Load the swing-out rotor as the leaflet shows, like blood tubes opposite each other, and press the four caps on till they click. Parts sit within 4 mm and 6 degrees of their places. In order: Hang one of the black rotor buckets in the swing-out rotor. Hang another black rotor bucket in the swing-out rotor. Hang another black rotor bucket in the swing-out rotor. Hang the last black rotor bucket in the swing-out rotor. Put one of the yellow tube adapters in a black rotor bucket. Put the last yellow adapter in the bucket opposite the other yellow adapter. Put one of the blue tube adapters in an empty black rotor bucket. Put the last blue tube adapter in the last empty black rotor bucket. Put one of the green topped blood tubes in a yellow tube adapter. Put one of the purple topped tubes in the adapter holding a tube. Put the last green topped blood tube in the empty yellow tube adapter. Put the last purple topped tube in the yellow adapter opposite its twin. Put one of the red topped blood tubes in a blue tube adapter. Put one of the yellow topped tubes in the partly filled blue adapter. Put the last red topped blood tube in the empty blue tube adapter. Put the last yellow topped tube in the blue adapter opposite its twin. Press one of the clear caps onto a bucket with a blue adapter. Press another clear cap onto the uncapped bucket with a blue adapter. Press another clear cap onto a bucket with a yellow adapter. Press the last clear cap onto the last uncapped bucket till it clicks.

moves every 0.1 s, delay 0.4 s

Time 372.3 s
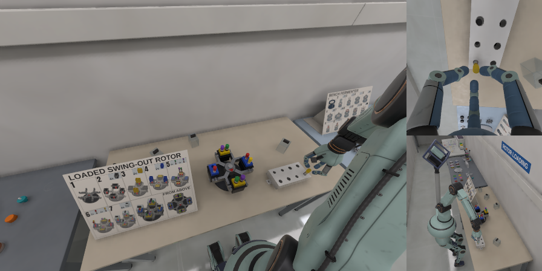C547 R628641336500600500516500599025t500480647i517510646m482510646e578522291

R500520503
R500527501t500505500i497498500
R500522500t500505500i496498500m504498500
R500511500t500505500m504498500
Rt500505500i496498500m504498500
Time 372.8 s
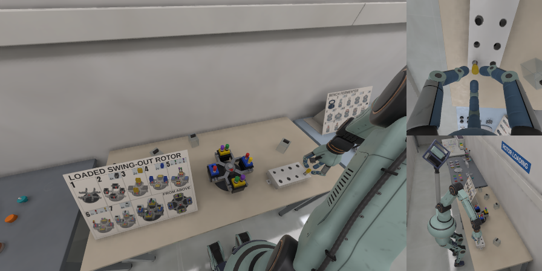C547 R628645337500600500516500599021t500482647i516509646m483510646e580524294

Rt500505500i496498500m504498500
R500500501t500501499i499499499m501499499
Rt500504498i495497497m505497497
Rt500506496i492495495m509495495
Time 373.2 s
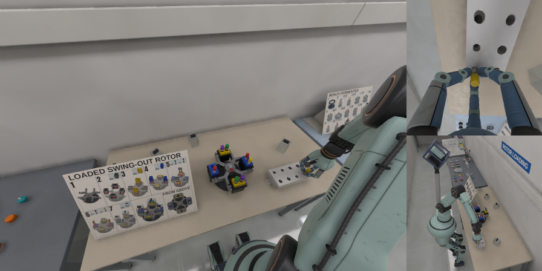C547 R628652337500600500516500599011t500488647i513507646m488507646e582527296

Rm508495496
hold
hold
R500487500
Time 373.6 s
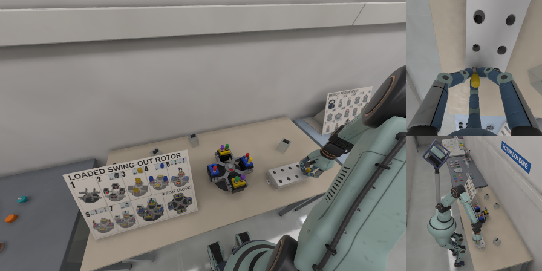C547 R628652337500600500516500599009t500489647i512507646m488507646e582527296

R500472500i493496496
R498460499500502500500
R495452499500503500500
R484452500499505500500
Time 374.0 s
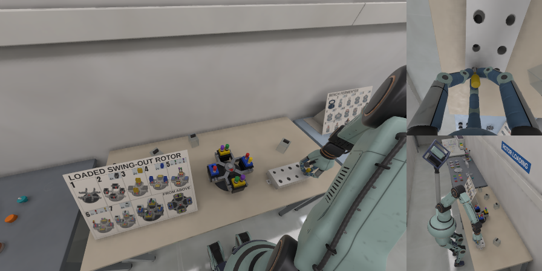C547 R628652337500600500516500599008t500490646i511507646m489506646e581526295

R472457500499506500500
R461467500500507500500
R453477500500507501500
R448484501500507501500
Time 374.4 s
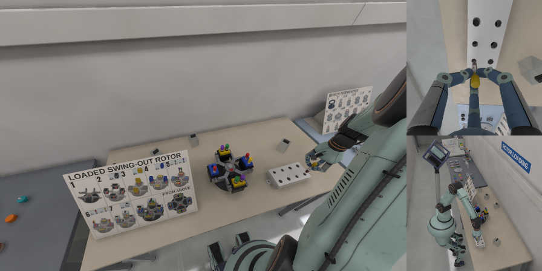C547 R626633337501600501519499598008t500490646i511507646m489506646e573518287

R447489500499507501500
R447491500499507501500
R446491500500507501500
R446491500500507501500
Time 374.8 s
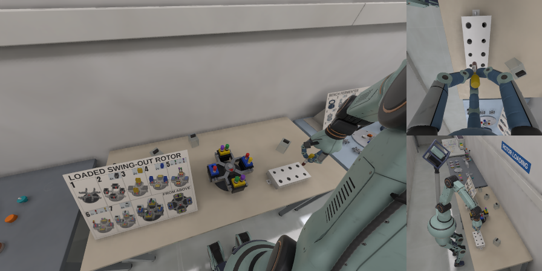C547 R608620337501600500529499596008t500490646i511507646m489506646e559511277

R446491500500507501500
R447491501500506501500
R445491501500507501500
R445492500500507501500
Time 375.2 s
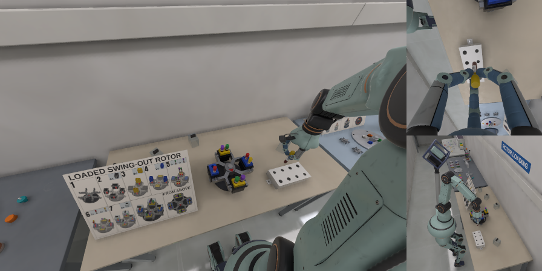C547 R585615336501600500540500592008t500490646i511507646m489506646e549508268

R446491500500507502500
R446491500500507502500m508497496
R445491501500507501500
R445492501500507501500
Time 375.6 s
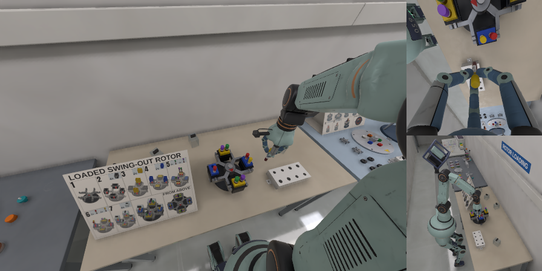C547 R561611336502600500549499587008t500490646i511507646m489506646e546506260

R445493500500507502500
R446499501500507502500
R449507501499506501500
R460517501499506501500
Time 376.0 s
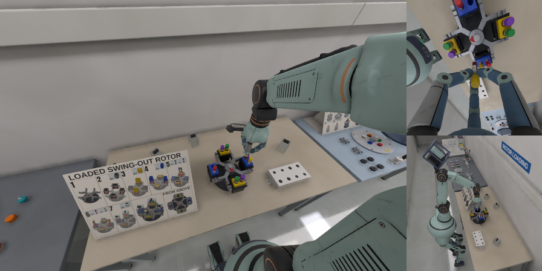C547 R538607336502600500558499581008t500490646i511507646m489507646e546506258

R472526500500505501500
R483528500500503501500
R492524500500502501500
R498516501
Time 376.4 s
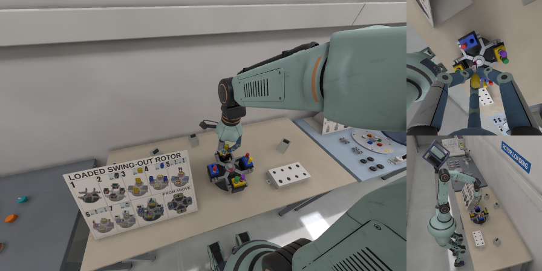C547 R515608335502600499566499575008t500490646i511507646m489507646e544507264

R500510501
R500505500
hold
hold
